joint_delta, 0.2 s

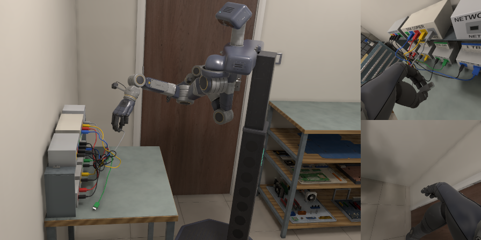R joints 27 5 -3 128 14 -98 -17, 390 -280 133, 0 0 -100, 100 0 0, 96, tips 15 -12 123, 21 106 124, 4 106 125, -13 107 122, -28 104 102. L joints -44 63 74 98 -86 -77 38, 471 344 172, 2 1 -100, -10 -100 -1, 9, tips 16 -35 124, 24 -59 125, 7 -59 125, -10 -43 56, -22 -42 51. Torso joints 662. Base. Camera -224 1760 834, 26 -90 -36, -95 -30 8

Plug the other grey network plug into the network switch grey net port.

R500500500500500500500500 L531528467424428447628491t503476490i498512495m499512494r500500500l500500500 B500500500
